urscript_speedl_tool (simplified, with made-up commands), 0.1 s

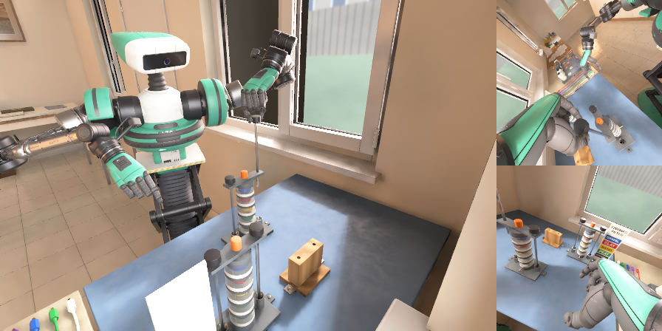R -288 349 616, 25 94 22, 68 -1 -74, 49, tips 15 3 124, 15 90 125, 6 44 75, -10 40 66, -22 39 59. L 13 172 736, 1 100 0, 76 -1 65, 14, tips 15 -26 124, 15 -67 125, 6 -45 62, -10 -43 56, -22 -42 51. Base. Camera 583, -2 41 91, 100 5 0

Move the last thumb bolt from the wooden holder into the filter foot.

right: speedl(in_tool([0.000, 0.000, 0.000, 0.00, 0.00, 0.00]), a=5)
right: rq_move(126)
right: set_thumb([0.000, 0.000, 0.000])
right: set_index([0.000, 0.000, 0.000])
right: set_middle([0.000, 0.000, 0.000])
right: set_ring([0.000, 0.000, 0.000])
right: set_little([0.000, 0.000, 0.000])
left: speedl(in_tool([0.005, 0.000, 0.206, 0.00, 0.00, 0.00]), a=5)
left: rq_move(255)
left: set_thumb([0.000, 0.000, 0.000])
left: set_index([0.000, 0.000, 0.000])
left: set_middle([0.000, 0.000, 0.000])
left: set_ring([0.000, 0.000, 0.000])
left: set_little([0.000, 0.000, 0.000])
set_base([0.000, 0.000, 0.00])
